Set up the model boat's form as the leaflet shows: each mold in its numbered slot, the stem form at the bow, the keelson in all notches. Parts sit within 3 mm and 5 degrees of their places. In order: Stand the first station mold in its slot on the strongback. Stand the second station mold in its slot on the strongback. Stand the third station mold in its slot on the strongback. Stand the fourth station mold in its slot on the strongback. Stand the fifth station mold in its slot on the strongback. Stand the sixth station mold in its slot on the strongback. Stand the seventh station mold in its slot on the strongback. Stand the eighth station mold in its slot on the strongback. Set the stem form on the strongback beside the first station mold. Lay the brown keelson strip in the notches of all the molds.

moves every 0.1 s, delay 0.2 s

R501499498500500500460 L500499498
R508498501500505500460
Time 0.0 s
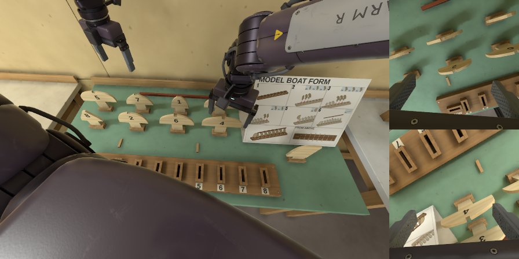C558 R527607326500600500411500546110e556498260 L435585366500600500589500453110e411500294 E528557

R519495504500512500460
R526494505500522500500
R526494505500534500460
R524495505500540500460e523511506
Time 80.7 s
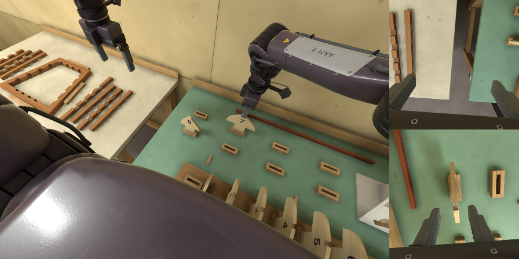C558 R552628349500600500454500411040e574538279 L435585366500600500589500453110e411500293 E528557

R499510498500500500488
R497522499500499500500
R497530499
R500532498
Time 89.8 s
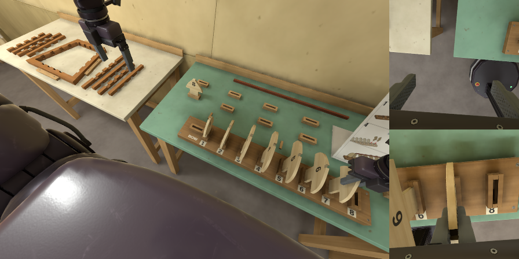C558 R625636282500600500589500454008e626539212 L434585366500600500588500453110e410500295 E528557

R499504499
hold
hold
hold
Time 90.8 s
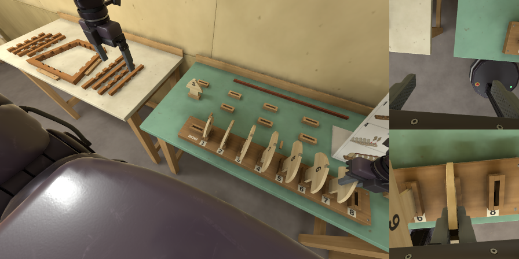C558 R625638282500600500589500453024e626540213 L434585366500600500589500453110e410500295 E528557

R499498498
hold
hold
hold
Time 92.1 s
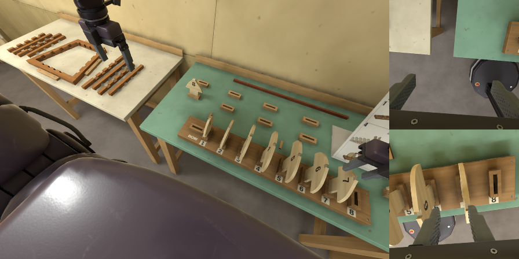C558 R616618290500600501581501442039e623531220 L434585366500600500589500453110e410500295 E528557

R462500534500526500500
R463501534500526500500e482497544
R463503534500526500500e478495544
R463504534501526500500e477500542
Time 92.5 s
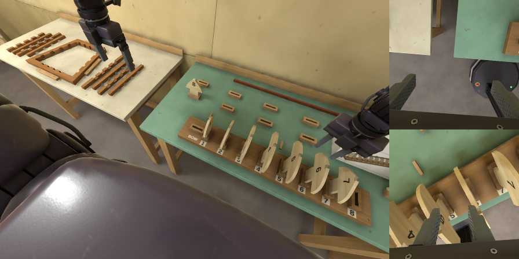C558 R599617306500600500553500415039e617527239 L434585366500600500589500453110e410500294 E528557

R463505535501526500500e476506540
R464506534500526501500e471506540
R464506534500526501500e467504538
R464505534501526500500e466508536
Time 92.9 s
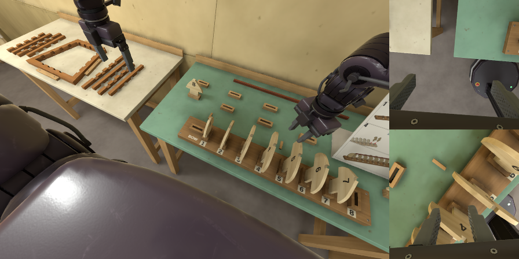C558 R582619322500600500515500401039e605528257 L434585366500600500589500453110e410500294 E528557

R464506533501525500500e464514535
R464507533501525500500e458513533
R464508534501522500500e451513532
R465509533501517500500e449516528
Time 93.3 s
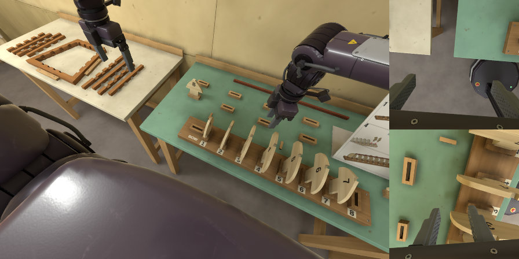C558 R564623339500600500471500404039e589532272 L435585366500600500589500453110e410500294 E528557

R474510523501510500500
R485508513501504500500
R495504505
hold
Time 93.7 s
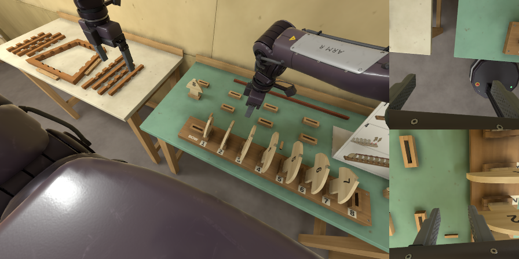C558 R553627350500600500455500411039e572538280 L435585366500600500589500453110e411500294 E528557

hold
hold
hold
hold
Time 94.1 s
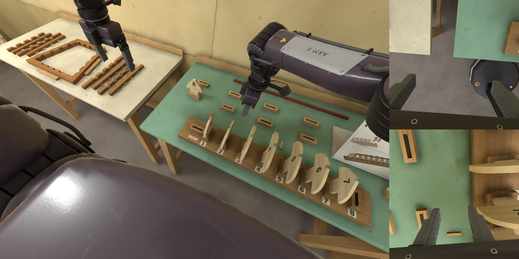C558 R552628351500600501454501411039e571539280 L435585366500600500588500453110e410500294 E528557

R500500497
hold
hold
hold
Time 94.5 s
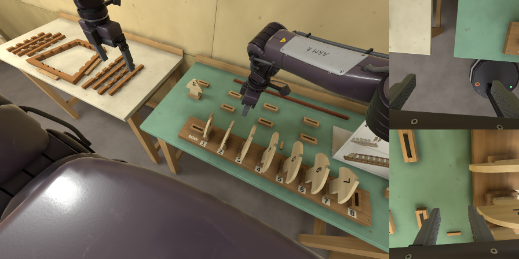C558 R552628351500600501455501411039e572539280 L435585366500600500589500453110e411500294 E528557

hold
hold
B500502500
B502508500
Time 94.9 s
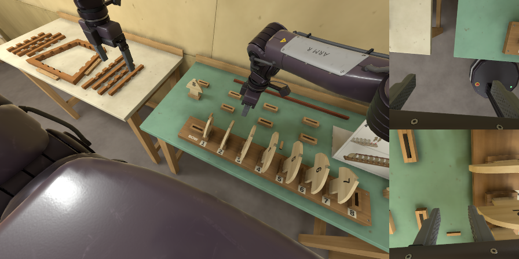C558 R552628351500600501455501411039e572539280 L435585366500600500589500453110e410500294 E528557

B505516500
B509524500
B511531500
B513538499
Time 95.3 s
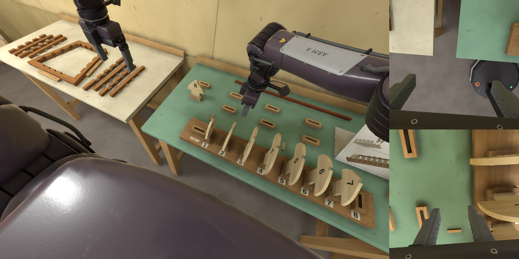C558 R551628352500600501455501411039e570539282 L434584367500600500589500453110e409500296 E528557

B514544499
B516548500
B517550500
B517552499
